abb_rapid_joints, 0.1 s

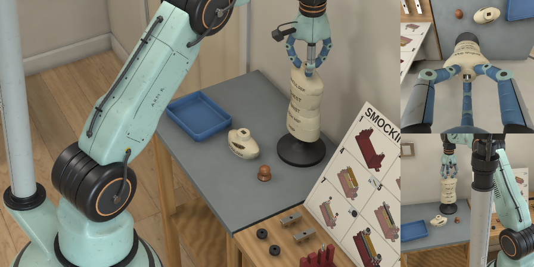R joints -5 33 67 -1 72 -43, 589 52 276, 1 0 -100, 66 75 0, 30, tips 0 -23 146, 20 12 145, -19 11 146. Torso joints 276. Base. Camera -376 -808 1206, 44 60 -67, 78 -62 -4
MoveAbsJ [-5.1,33.2,67.0,-0.8,71.6,-43.1], vmax, fine, tool0;
g_MoveTo 29.8;
Set_thumb [0.0,-23.2,145.7];
Set_index [19.8,11.6,145.4];
Set_middle [-19.5,11.4,145.5];
Set_torso [275.6];
Set_base [0.0,0.0,0.0];

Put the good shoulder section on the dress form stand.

MoveAbsJ [-5.1,33.1,67.1,-0.8,71.5,-43.1], vmax, fine, tool0;
g_MoveTo 14.9;
Set_thumb [0.0,-15.7,143.2];
Set_index [10.3,6.6,141.4];
Set_middle [-10.5,5.4,141.5];
